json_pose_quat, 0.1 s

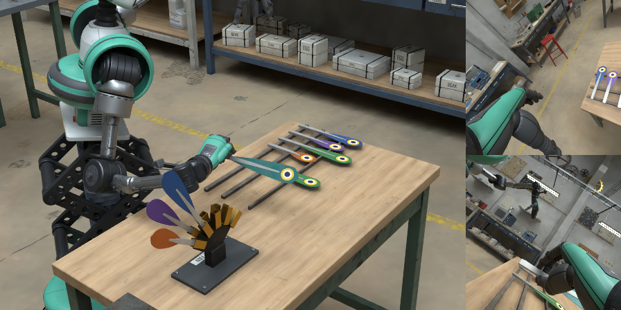R 284 -430 126, 53 55 -64, 48 43 76, 7, tips 15 35 125, 24 57 126, 5 57 125, -9 40 60, -20 38 55. L 528 17 351, 0 0 -100, -100 0 0, 96, tips 15 12 123, 21 -106 124, 4 -106 125, -13 -107 122, -28 -104 102. Base. Camera -138 -2014 1015, 24 85 -48, 95 -29 -4
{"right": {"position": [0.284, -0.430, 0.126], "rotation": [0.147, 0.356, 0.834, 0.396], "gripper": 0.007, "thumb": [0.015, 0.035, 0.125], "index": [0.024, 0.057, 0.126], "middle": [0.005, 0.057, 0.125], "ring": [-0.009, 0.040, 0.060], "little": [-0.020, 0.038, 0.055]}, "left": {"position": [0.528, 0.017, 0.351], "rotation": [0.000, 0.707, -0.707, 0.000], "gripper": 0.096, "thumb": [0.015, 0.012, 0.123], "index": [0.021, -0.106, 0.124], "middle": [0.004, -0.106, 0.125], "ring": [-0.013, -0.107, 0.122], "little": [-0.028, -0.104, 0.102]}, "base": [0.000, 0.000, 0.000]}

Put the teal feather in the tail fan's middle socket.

{"right": {"position": [0.288, -0.443, 0.136], "rotation": [0.214, 0.345, 0.845, 0.348], "gripper": 0.000, "thumb": [0.017, 0.056, 0.117], "index": [0.022, 0.046, 0.122], "middle": [0.005, 0.049, 0.121], "ring": [-0.010, 0.040, 0.061], "little": [-0.020, 0.039, 0.055]}}
